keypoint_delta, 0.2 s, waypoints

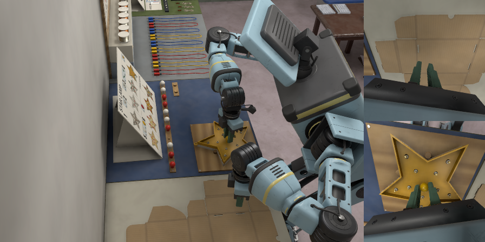R 204 1174 1210, 0 100 0, 44 0 -90, 21. L 205 1110 849, 1 100 0, -13 0 -99, 16. Base. Camera 1222, 1 67 74, 100 -1 0

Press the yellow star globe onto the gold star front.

R500511501504500490494500510 L500500500499500499499500499 B500499500
